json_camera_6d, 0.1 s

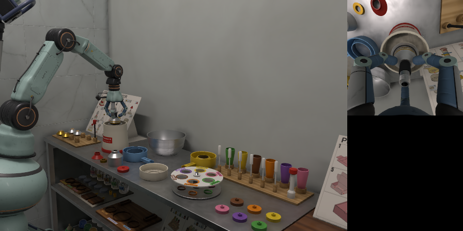R -319 11 1823, -1 98 21, 2 -21 98, 37, tips 0 -26 132, 23 13 133, -23 13 132. Base. Camera 567, 1 -98 -20
{"arm": {"position": [-0.319, 0.011, 1.823], "rotation": [-1.000, -0.015, 0.021, 0.024, -0.206, 0.978], "gripper": 0.037, "thumb": [0.000, -0.026, 0.132], "index": [0.023, 0.013, 0.133], "middle": [-0.023, 0.013, 0.132]}, "base": [0.000, 0.000, 0.000]}

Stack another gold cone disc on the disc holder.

{"arm": {"position": [-0.319, 0.007, 1.822], "rotation": [-1.000, -0.017, 0.022, 0.025, -0.206, 0.978], "gripper": 0.036, "thumb": [0.000, -0.025, 0.133], "index": [0.023, 0.013, 0.133], "middle": [-0.023, 0.013, 0.132]}, "base": [0.000, 0.000, 0.000]}
